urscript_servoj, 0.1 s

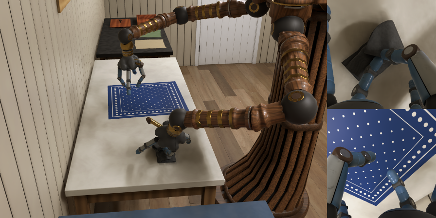R joints 31 78 -93 78 83 -87 49, 765 -153 918, -9 0 -100, 100 -4 -9, 40, tips 0 -29 179, 146 0 157, 0 30 179, -146 0 157. L joints 85 74 -112 106 99 -50 122, 584 355 844, 20 -56 -81, 27 -76 59, 1, tips 0 11 176, 121 0 175, 0 -9 174, -115 0 177. Torso joints 364. Base. Camera 588 1584 1689, 0 -88 -47, -100 0 0
servoj([0.5392, 1.3688, -1.6261, 1.3530, 1.4481, -1.5263, 0.8597]) # right
rq_move(203) # right
set_thumb([0.000, -0.029, 0.179]) # right
set_index([0.146, 0.000, 0.157]) # right
set_middle([0.000, 0.030, 0.179]) # right
set_ring([-0.146, 0.000, 0.157]) # right
servoj([1.4751, 1.2920, -1.9596, 1.8534, 1.7233, -0.8755, 2.1347]) # left
rq_move(254) # left
set_thumb([0.000, 0.011, 0.176]) # left
set_index([0.121, 0.000, 0.175]) # left
set_middle([0.000, -0.009, 0.174]) # left
set_ring([-0.115, 0.000, 0.177]) # left
set_torso([0.364])
set_base([0.000, 0.000, 0.0000])

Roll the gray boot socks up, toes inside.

servoj([0.5396, 1.3692, -1.6260, 1.3543, 1.4480, -1.5266, 0.8605]) # right
rq_move(202) # right
servoj([1.4748, 1.2922, -1.9594, 1.8540, 1.7233, -0.8762, 2.1333]) # left
set_thumb([0.000, 0.012, 0.175]) # left
set_index([0.124, 0.000, 0.173]) # left
set_ring([-0.119, 0.000, 0.175]) # left
set_base([0.000, 0.000, 0.0001])
